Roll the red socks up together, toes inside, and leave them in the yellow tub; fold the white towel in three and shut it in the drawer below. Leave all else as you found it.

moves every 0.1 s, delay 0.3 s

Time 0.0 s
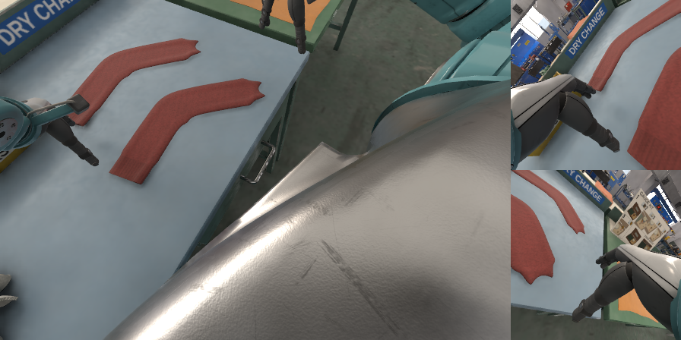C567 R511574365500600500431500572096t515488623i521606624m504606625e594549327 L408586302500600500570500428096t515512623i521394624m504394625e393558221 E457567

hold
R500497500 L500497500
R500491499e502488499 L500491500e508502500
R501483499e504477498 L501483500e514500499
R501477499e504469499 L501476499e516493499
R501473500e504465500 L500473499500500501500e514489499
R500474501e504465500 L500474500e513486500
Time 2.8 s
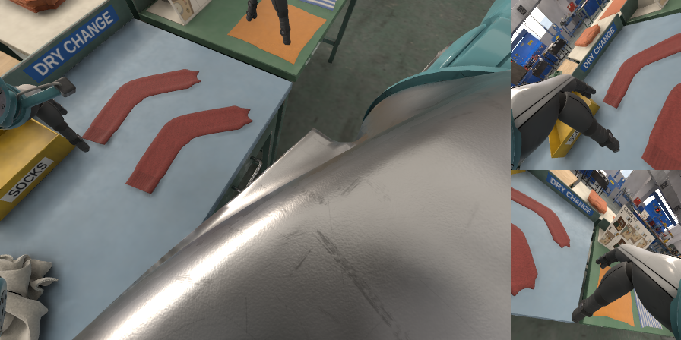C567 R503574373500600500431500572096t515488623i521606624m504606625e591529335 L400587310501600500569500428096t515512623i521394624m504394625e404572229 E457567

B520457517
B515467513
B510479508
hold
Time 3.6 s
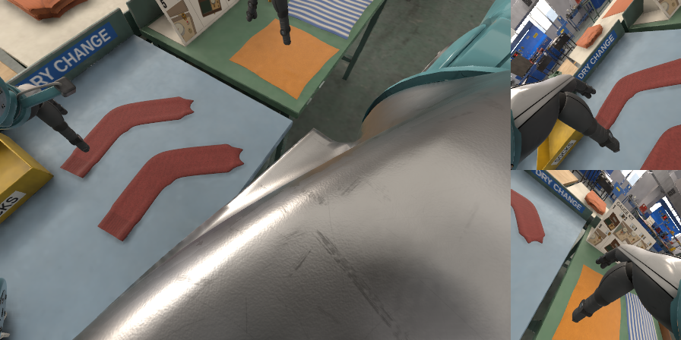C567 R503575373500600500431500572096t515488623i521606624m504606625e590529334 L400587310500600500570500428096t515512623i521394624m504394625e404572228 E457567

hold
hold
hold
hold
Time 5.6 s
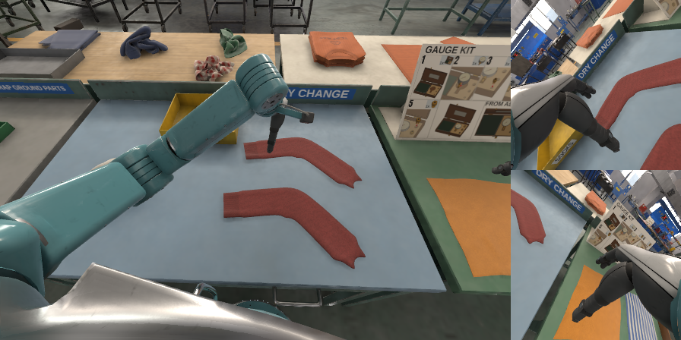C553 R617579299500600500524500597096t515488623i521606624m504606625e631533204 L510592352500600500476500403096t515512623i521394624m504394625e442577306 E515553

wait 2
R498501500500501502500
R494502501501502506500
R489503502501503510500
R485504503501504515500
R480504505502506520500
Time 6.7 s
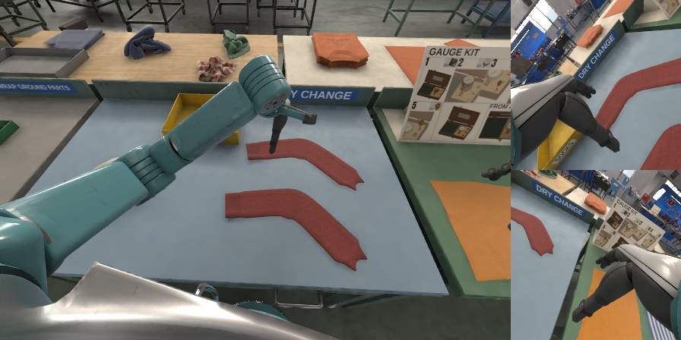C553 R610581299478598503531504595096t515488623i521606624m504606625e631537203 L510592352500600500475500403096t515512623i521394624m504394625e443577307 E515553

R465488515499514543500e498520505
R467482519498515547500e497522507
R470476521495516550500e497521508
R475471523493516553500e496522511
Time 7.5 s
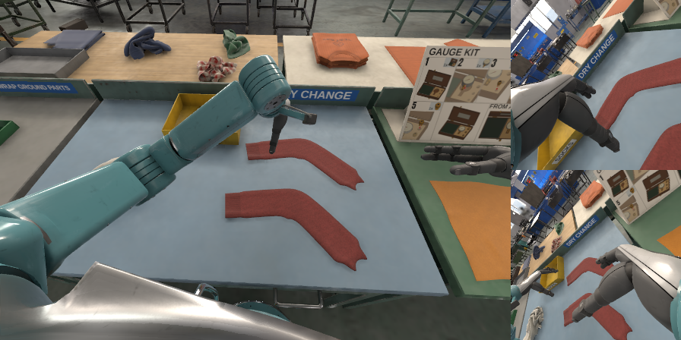C553 R581567313405516526531555577096t515488623i521606624m504606625e629552209 L510592352500600500475500403096t515512623i521394624m504394625e443577307 E515553

R506483536477510562500e491520523
R507492538474507562500e490518525
R505502539472505562500e490516528
R501513540470503561500e489514529
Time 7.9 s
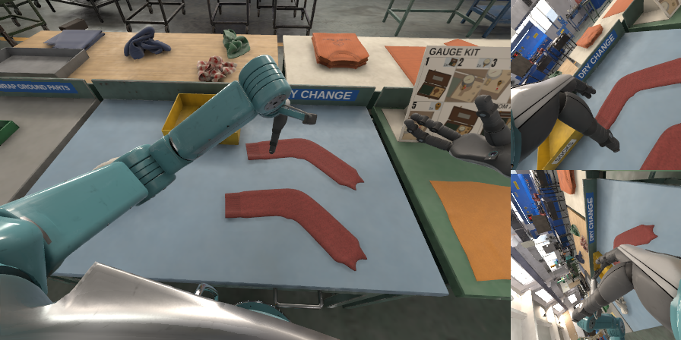C553 R579551327430448549482579558096t515488623i521606624m504606625e626561216 L510591352500600500475500403096t515512623i521394624m504394625e443577306 E515553

R495522539468501560500e488512530
R488529536466500557500
R481536532463500554500
R476541526462500550500
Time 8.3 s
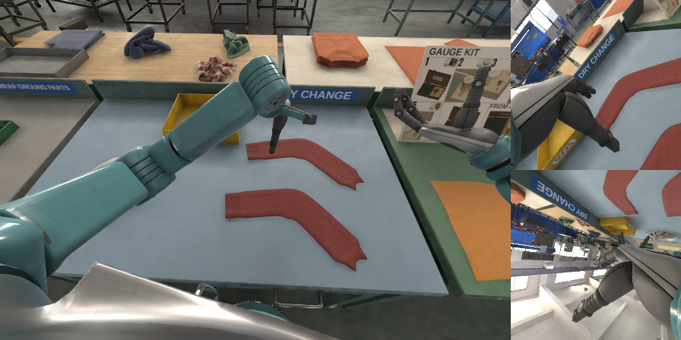C553 R583551345491439578421552532096t515488623i521606624m504606625e622568228 L510592352500600500475500403096t515512623i521394624m504394625e443577306 E515553

R474545519460502546500
R477549512458505539500e491497523
R483550506458507531500e492496521
R490549501459508524500e493492521
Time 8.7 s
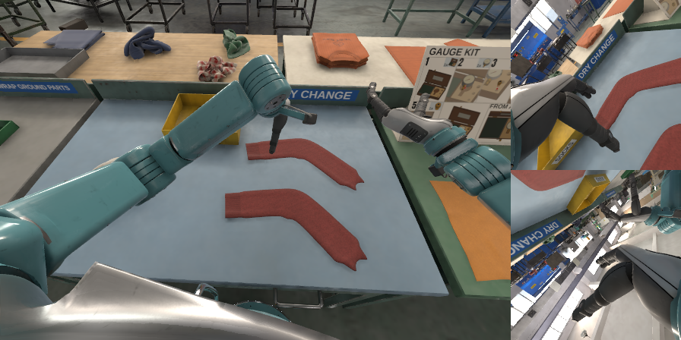C553 R578565358520486597402498520096t515488623i521606624m504606625e616572240 L510591352500600500475500403096t515512623i521394624m504394625e443577307 E515553

R497544498461508518500e495489521
R501537494464508514500e495487520
R501530490467507511500e495487519
R501521488470506509500e495486518
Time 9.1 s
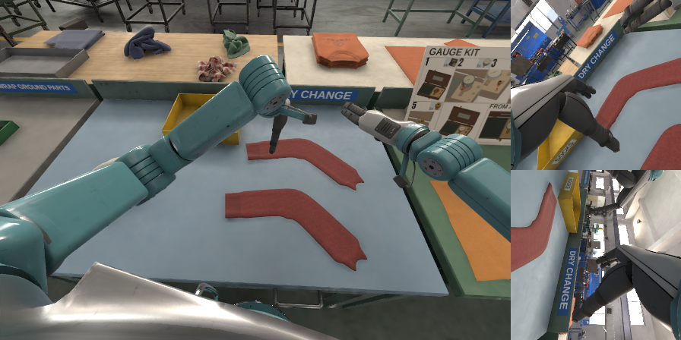C553 R569592362517560578417466544096t515488623i521606624m504606625e612570250 L510592352500600500475500403096t515512623i521394624m504394625e443577306 E515553

R499515487473505508500e495487516
R499509487477504507500e496488514
R498505487481503506500e497490511
R498502489484502505500e497491509
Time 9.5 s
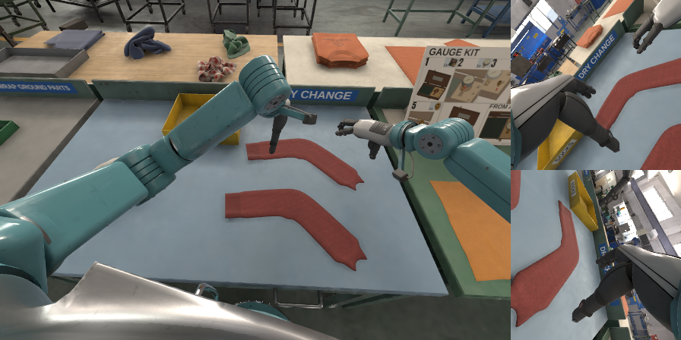C553 R569606357510592538427481566096t515488623i521606624m504606625e610565258 L510592352500600500475500403096t515512623i521394624m504394625e443577307 E515553

R498500491487501504500e497493508
R498500494491501503500e497495507
R499500496495501502500
R500499498498500501500
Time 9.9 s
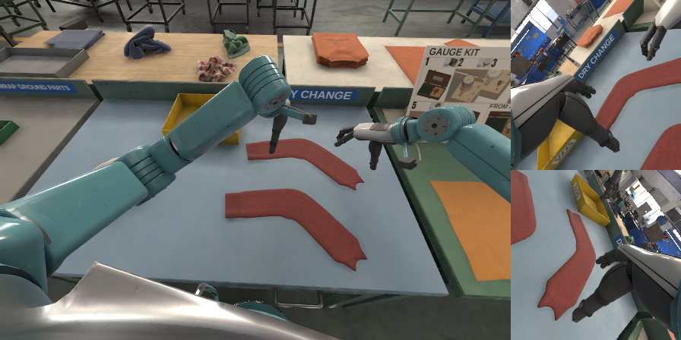C553 R568609350503600509432495573096t515488623i521606624m504606625e609560262 L510592352500600500475500403096t515512623i521394624m504394625e443577306 E515553

hold
hold
R500501501t500501500i500499500m500499500 L499502502500503500500t500499500i500501500m500501500
R500502500t500506501i500494501m500493500 L498505504500506500500t500494501i500506501m500507500
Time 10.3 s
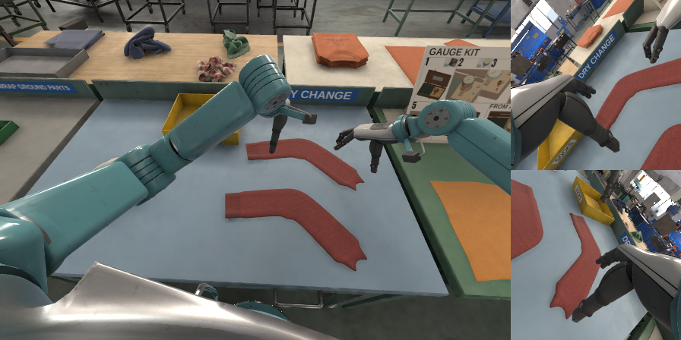C553 R568609348500600500432500574096t515488623i521606624m504606625e608559264 L510591352500600500475500403096t515512623i521394624m504394625e443577307 E515553

R500503500t500512501i500489501m500488500 L495509507500511500500t500489501i500511501m500512500
R500504500t500515501i500486501m500488500 L494512509500515500500t500485501i500514501m500512500
R500505500t500513500i500488500m500488500 L494514510500517500500t500487500i500512500m500512500
R500506500t500512500i500489500m500488500 L494516511500518500500t500488500i500511500m500512500
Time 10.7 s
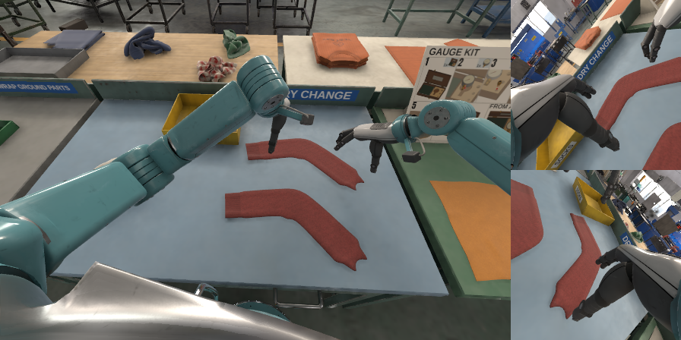C553 R568609348500600500432500573096t515489623i521604625m504606625e608559264 L510592353500600500473500404096t515511623i521396625m504394625e442577306 E515553

R500506500t500513500i500489500m500488500 L493516511500519500500t500487500i500511500m500512500
R499506500t500512500i500489500m500488500 L493515511500519500500t500488500i500511500m500512500
R499506500t500503500i500499500m500499500 L493515512500519499500t500496500i500502500m500501500
R500506500t501514498i500491499m500495499 L493515512500519499500t501485498i500509499m500505499
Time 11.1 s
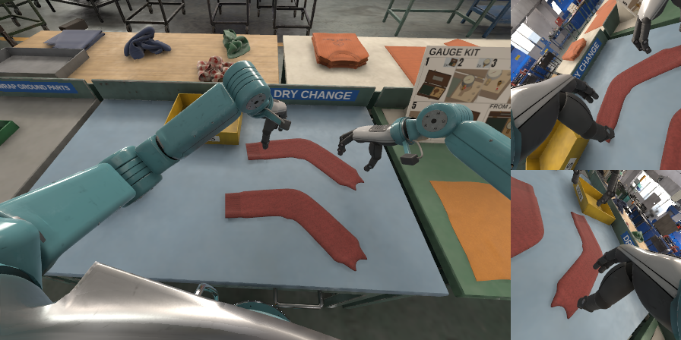C553 R568611348500600500432500573065t515507624i521587626m504588625e607560264 L508598357500600500449500414065t515493624i521413626m504412625e435577306 E515553

R500505500t500501500i500496500m500495500 L493515511500519500500t500499500i500504500m500504500
R500505500t500501500m500495500 L494515511500519500500t500499500
R500505501t500506499i500495499 L494516512500519500500t500493499i500506499m500503500
R500506501t500499500i500501500 L493516512500519500500t500501500i500499500m500501500
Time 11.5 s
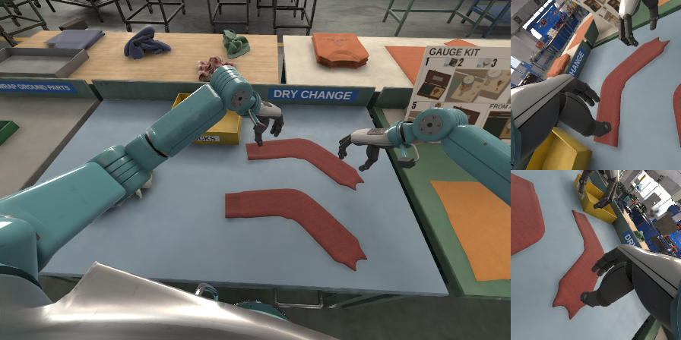C553 R568614348500600500432500573046t515518624i521578625m504580625e607561264 L505605362500600499427500431045t516481624i521423625m504420625e430577306 E515553

R500506500i500501500 L493515511501519500500i500498500
R500505500500500499500 L493514511501518500500
R500505500 L494514511501518500500
R500505500 L495513510500517500500
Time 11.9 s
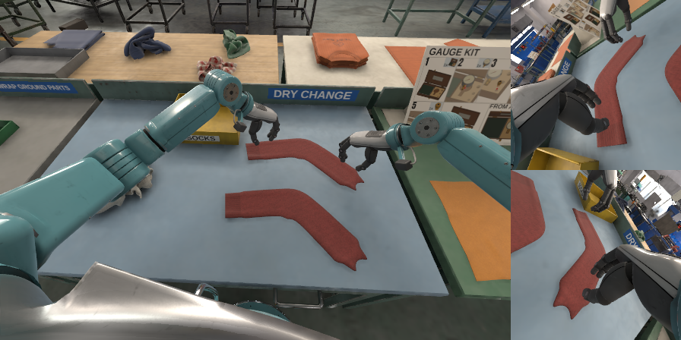C553 R568616348500600500432500573035t516523624i521572625m504575625e606562264 L502611366500600499413500451034t516476624i521429625m504425625e430574308 E515553

R500504500 L496511508500513500500
R500502500 L497507505501508500500
L498503502501504500500
hold
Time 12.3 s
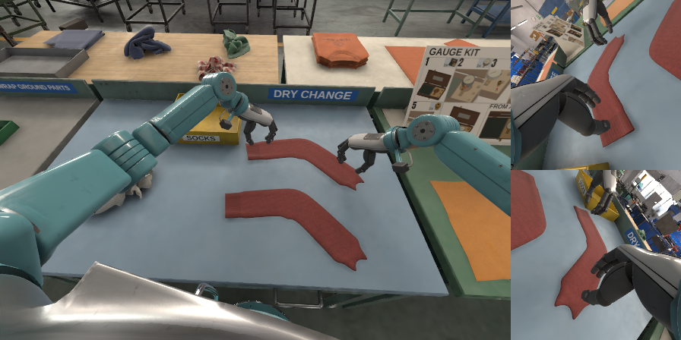C553 R568618348501600500432500573040t515520624i521574625m504575625e606563264 L499617371500600500402500478040t515480624i521426625m504426625e436571310 E515553

hold
R501503500 L500503500
R500506500 L499506500
R500511500501500501500 L498511500500500499500
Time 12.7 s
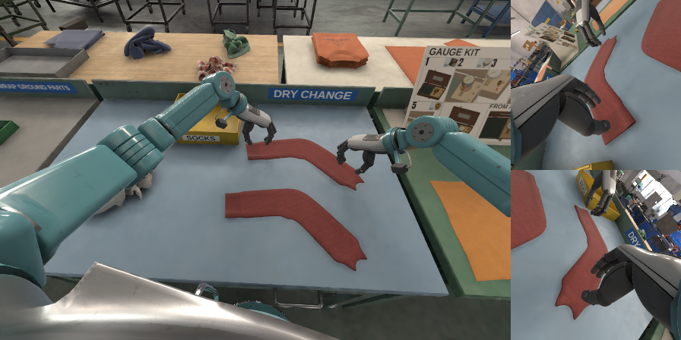C553 R567619348501600500432500573040t515520624i521574625m504575625e605563264 L498619373500600500401501486040t515480624i521426625m504426625e438569311 E515553

R500514500 L498514500
R500517500501500502500 L498516500500500498500
R499516500502500502500 L498516500
R499512500 L498513499500499499500
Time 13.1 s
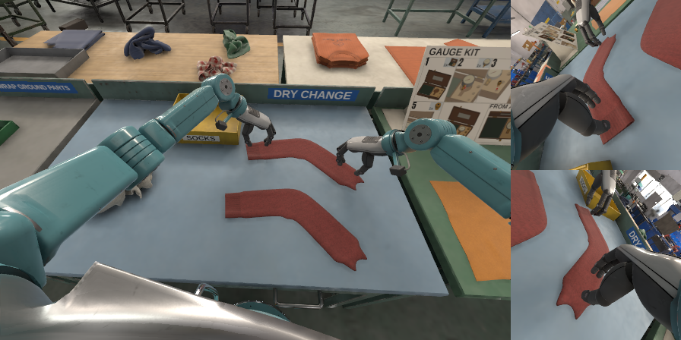C553 R568621348500600501432500573040t515520624i521574625m504575625e605564264 L498622373501600500401501486040t515480624i521426625m504426625e438570311 E515553

R500508500 L499508499
L499506499
hold
hold
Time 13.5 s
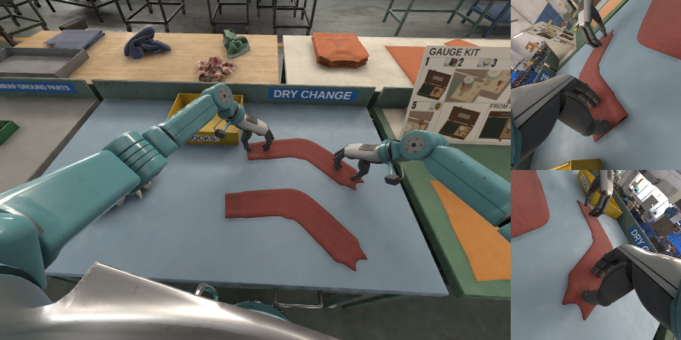C553 R567627348498600503432497573040t515519624i521574625m504575625e603568263 L497627373503600500401503486040t515481624i521426625m504426625e439572310 E515553

R500506501t500504500i500495500m500495500 L501506500t500496501i500505500m500505500
R499505502 L502506500
R498505502i500495500m500495500 L503506501i500505500m500505500
R498505502t500504500i500495500m500495500 L503506501t501500500i500505500m500505500
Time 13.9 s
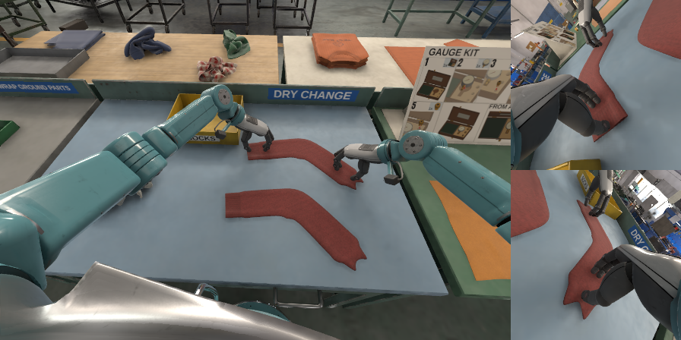C553 R567628349498600503432497573040t516519624i521574625m504575625e603568264 L497628373503600501401503485040t515480624i521426625m504426625e439572310 E515553

R498505502i500495500m500495500 L503506500i500505500m500505500
R498505503t500504500i500495500m500495500 L503506500i500505500m500505500
R498506503t500504500i500495500m500495500 L503506500i500505500m500505500
R498506502t500505500i500495500m500495500 L503506500i500505500m500505500
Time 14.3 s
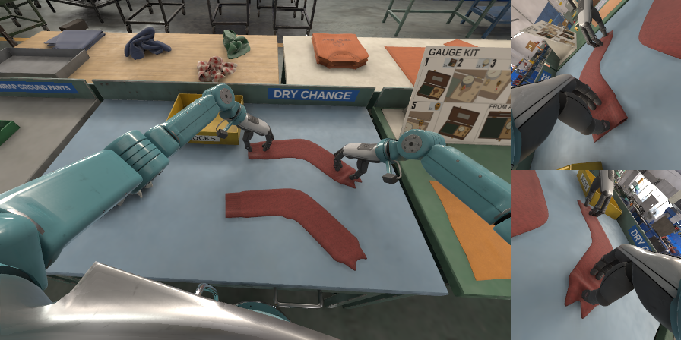C553 R567628349498600503432497573033t515521624i521568625m504569625e602568264 L498627373503600501401503485034t515481625i521432625m504432625e441571311 E515553

R498506502t500505500i500495500m500495500 L504506500i500505500m500505500
R498506503t500506500i500495500m500495500 L504506500i500505500m500505500
R498506503t501506500i500495500m500495500 L503506500i500505500m500505500
R498506502t501506500i500494500m500495500 L503506500i500506500m500505500
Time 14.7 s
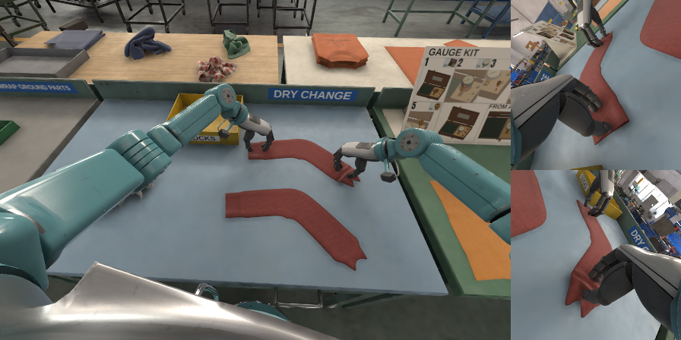C553 R566628350498600503432497573025t515522624i521562625m504563625e601568265 L499627373502600501401502485031t514484625i521438625m504438625e442571311 E515553

R498506502t501506500i500494500m500495500 L503506501i500506500m500505500
R498506502t500507500i500494500m500494500 L503506501i500506500m500506500
Rt500507500i500494499m500494500 L502506500i500506499m500506500
Rt500507500i500495499m500494500 Li500506498m500506499
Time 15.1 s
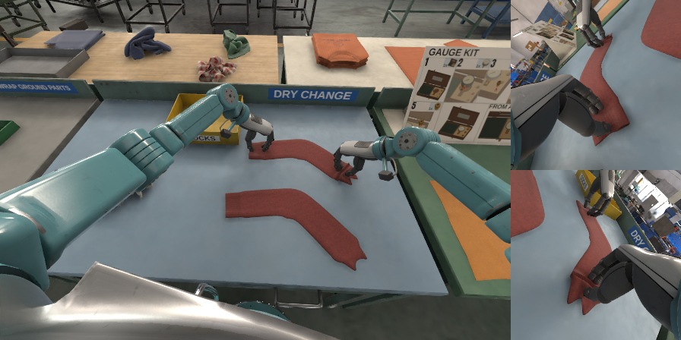C553 R565628352498600503432497573015t515526625i521556626m504557626e600568266 L501627374502600501401502485026t514484625i521444626m504444626e443571311 E515553

Rt501507500m500494500 Lt501491499i500503499m500501499
Rt501503499i500499500m500499499 Lt501486499i499504499m500501499
Rt501508498i499496499m500497499 Lt501483498i499505498m500502499
R500503499t501512497i499492497m500496498 L501502500t501486498i499506498m500503499
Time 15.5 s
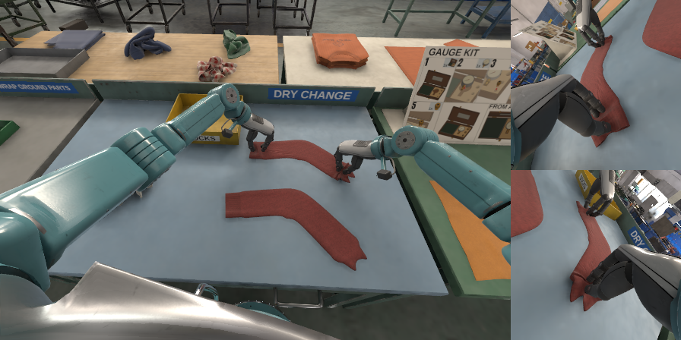C553 R564627352498600503432497573003t515532625i521549625m504550626e600568267 L502627374502600501401503485018t515484625i521451625m504451626e444570311 E515553

R500498500t501514496i499492497m500495498 L501497500t501489498i500504498m500505499
R500488500499500499500 L501488500500500500500t501491498
R499477500498500499500 L501477499500500501500
R497472495498501499500e511484500 L501472495500501502500
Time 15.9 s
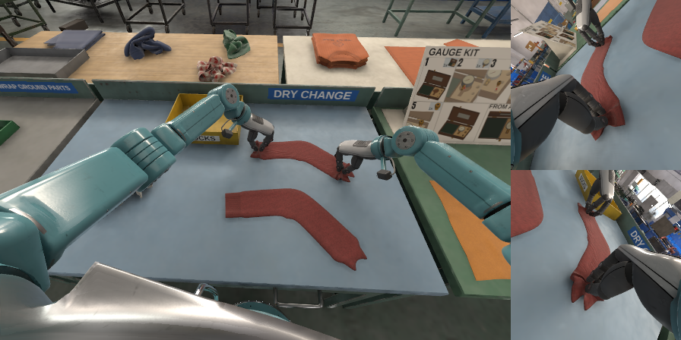C553 R564627352498600503432497573000t515534625i521548625m504548626e600568267 L502628373503600501401503485002t515472624i520457623m504453624e444570311 E515553

R496472489499501499500 L500472488
R495474477499501499500 L498474478499501501500e474503497
R493476465499501500500 L496476468499502500500t501492498
R492478457500502500500 L495478461500503500500
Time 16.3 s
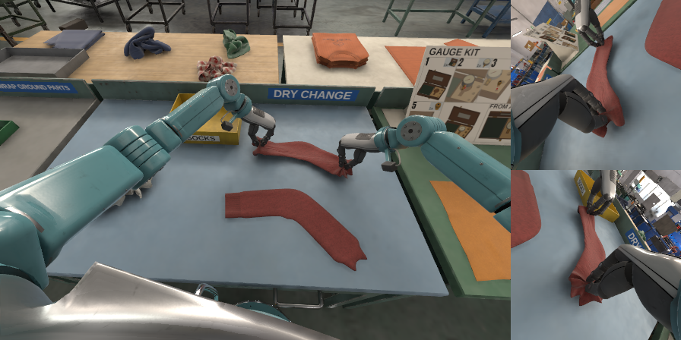C553 R564619351500600501432499574000t514534625i521548625m504547626e602563267 L502619372501600501401501486000t515470624i521455624m504455625e441569311 E515553

R492479455500502500500 L495479458500503500500
R492480456499502501500 L496480459
R492481458499502501500 L496481461499502500500
R493485465 L496484469499502500500
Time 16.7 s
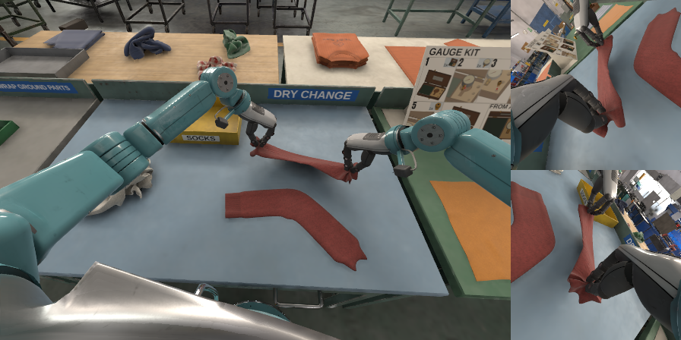C553 R561609338501600501434500575000t514534625i521548625m504547626e613559258 L501609360500600501401500488000t515470624i521455624m504455625e429572309 E515553

R495489476499501500500 L497489478499502500500
R497494488 L499494489
R499498496 L500498496
hold
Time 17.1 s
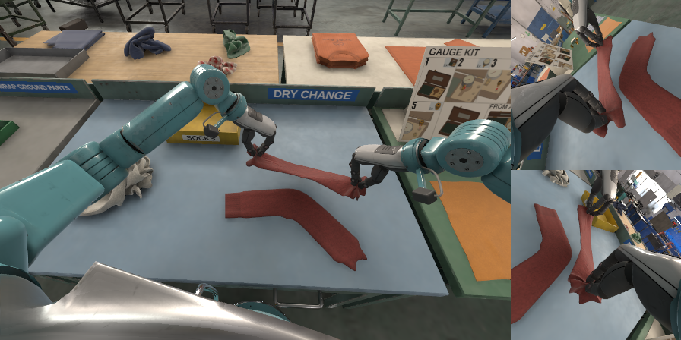C553 R558601320500600501436500577000t514534625i521548625m504547626e621556247 L499601344500600501400500491000t515470624i521455624m504455625e420574305 E515553

hold
hold
hold
hold
hold
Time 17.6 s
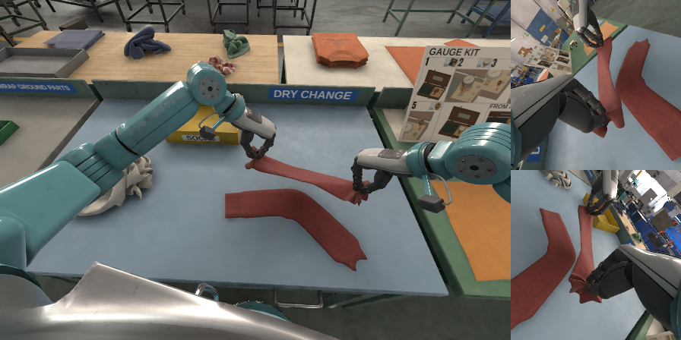C553 R558600317500600500437500577000t514534625i521548625m504547626e622556245 L499600341500600500400500492000t515470624i521455624m504455625e419574305 E515553

R499505498 L499505498
R497511495 L497512495
R495520490 L494520490
R494526485 L491525486
R492527481 L490527481
R491525478 L489526478
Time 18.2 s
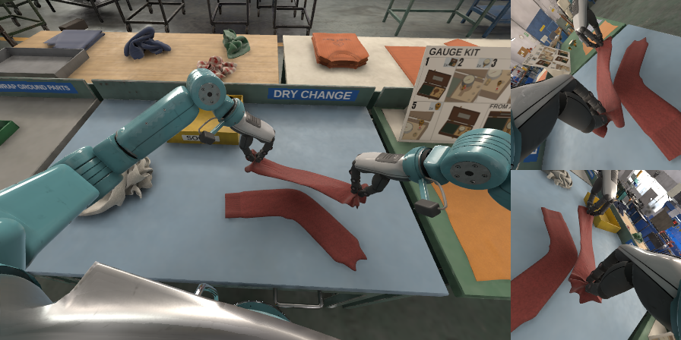C553 R557603316500600500437500577000t514534625i521548625m504547626e622557245 L498603340500600500400500492000t515470624i521455624m504455625e418575304 E515553

R489523475e502507487 L488523476
R489521475 L487521476
R491519477 L489520478
R492519480 L490519481
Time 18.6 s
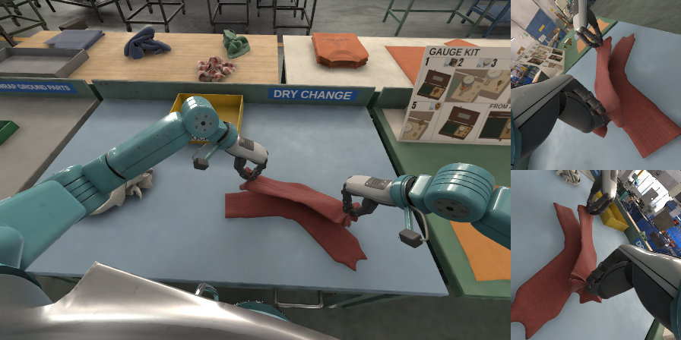C553 R554614307500600500437500577000t514534625i521548625m504547626e622561240 L494614331500600500400500492000t515470624i521455624m504455625e411580297 E515553

R494519485 L492518486
R496517489 L494516490
R498512494 L497512495
R500507497 L499508498
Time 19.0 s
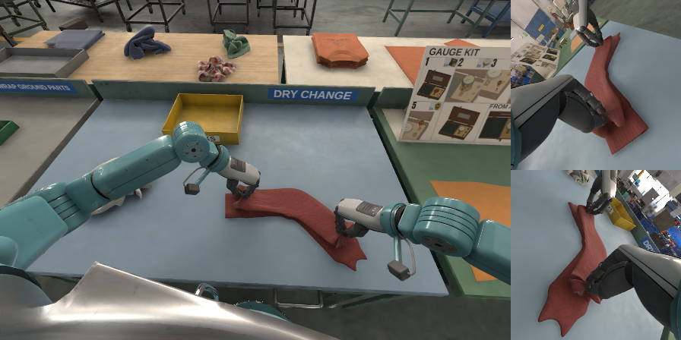C553 R550622298500600500437500577000t514534625i521548625m504547626e622564235 L489622322500600500400500492000t515470624i521455624m504455625e404583289 E515553

hold
R500501500
R500501500
hold
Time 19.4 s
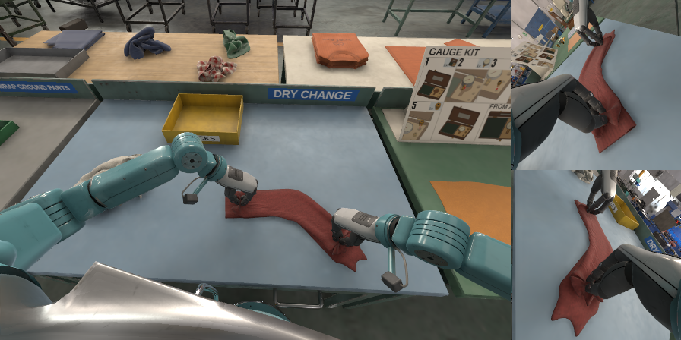C553 R549626296500600500437500577000t514534625i521548625m504547626e621567233 L488627320500600500400500492000t515470624i521455624m504455625e402584286 E515553

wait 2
Rt502510497i499496498m501500499 Lt500494499i499502499m500499500
Rt501498499i500510502m500513501 L499500500t500501500i500490502m500488501
R501500500t501485500i500523502m500525501 Lt500508500i500476502m500476501
Rt501481500i500530501m500528501 Lt500512501i500474502m500474501
Rt500483500i500526498m500520499 Li500481500
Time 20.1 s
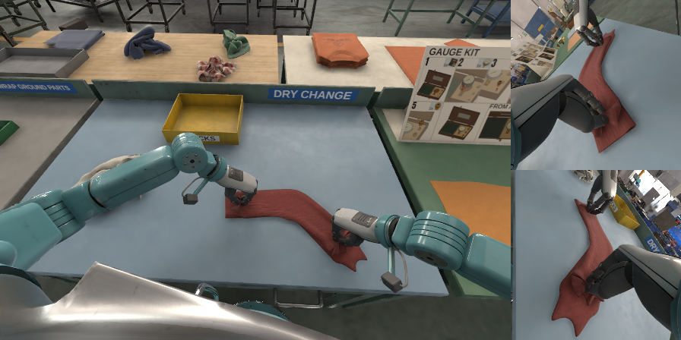C553 R549627296500600500437500577000t514534625i521548625m504549625e621567233 L488627320500600500400500492001t515469624i521454624m504454625e402584286 E515553

Ri500519497m500515498 Lm500492500
Rt500497500i500510498m500510498
Ri500501500m500502500
Ri500497501m500497501 Li500499500
